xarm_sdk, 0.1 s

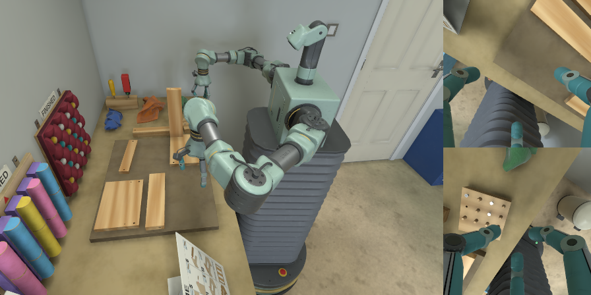R 407 -490 168, -1 0 -100, -99 -13 1, 42, tips 0 -33 147, 23 13 147, -23 14 147. L 400 242 274, 0 0 -100, 96 -29 0, 108, tips 0 62 146, 54 -31 146, -54 -31 147. Base. Camera 381 887 900, -6 -78 -63, -100 3 6
right.set_servo_cartesian([406.9, -489.8, 167.7, 179.7, -0.1, -82.5])
right.set_gripper_position(250)
right.move_thumb(0.0, -33.1, 146.8)
right.move_index(22.8, 13.3, 146.9)
right.move_middle(-23.4, 13.7, 146.7)
left.set_servo_cartesian([400.1, 241.9, 273.7, 179.9, 0.1, 72.8])
left.set_gripper_position(646)
left.move_thumb(0.0, 62.0, 146.4)
left.move_index(53.7, -31.0, 146.4)
left.move_middle(-53.5, -31.2, 146.6)
base.move(0.0, 0.0, 0.0)

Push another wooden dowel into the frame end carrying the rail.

right.set_servo_cartesian([441.7, -458.6, 159.1, 179.7, -0.2, -82.5])
right.set_gripper_position(145)
right.move_thumb(0.0, -20.1, 146.8)
right.move_index(17.8, 10.3, 146.9)
right.move_middle(-17.4, 9.7, 146.7)
left.set_servo_cartesian([400.1, 241.8, 273.7, 179.9, 0.2, 72.9])
left.set_gripper_position(645)
left.move_thumb(0.0, 62.6, 146.6)
left.move_index(53.7, -31.5, 146.6)
left.move_middle(-53.5, -31.0, 146.6)
base.move(-0.1, 0.0, 0.0)
